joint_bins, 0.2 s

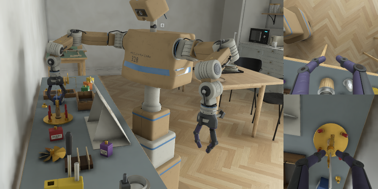R joints 98 36 -113 70 -74 12 147, 465 -360 131, 0 1 -100, 93 -38 -1, 25, tips 0 -21 146, 0 20 146. L joints 113 63 -132 68 -73 17 -11, 368 582 156, 0 0 -100, 26 97 0, 27, tips 0 22 146, 0 -21 146. Torso joints 533. Base. Camera 1194 996 653, -70 -64 -31, -68 73 3

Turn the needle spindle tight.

141 125 104 137 144 140 57 53 128 128 128 128 129 129 129 128 128 128 127 128 128 53 128 128 128 128 128 128 127 128 128 128
